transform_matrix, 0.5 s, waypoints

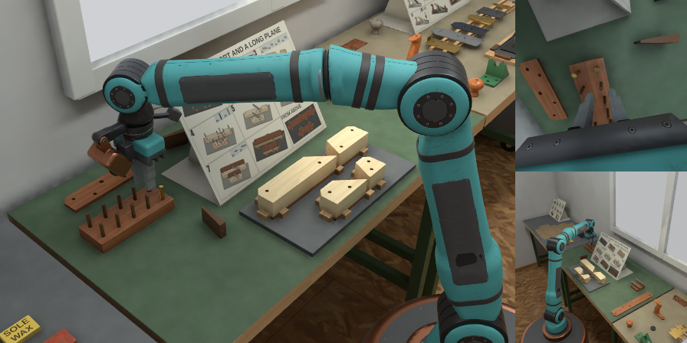R 785 28 952, 0 0 -100, -87 50 0, 27. Base. Camera 340 978 1730, 17 -79 -60, -98 -20 -1
matrix: -0.499 -0.867 -0.002 0.785 -0.867 0.499 -0.003 0.028 0.004 0.000 -1.000 0.952; gripper: 0.027
base: 0.000 0.000 0.000

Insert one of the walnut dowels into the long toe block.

matrix: -0.499 -0.867 -0.002 0.784 -0.867 0.499 -0.003 0.027 0.004 0.000 -1.000 0.918
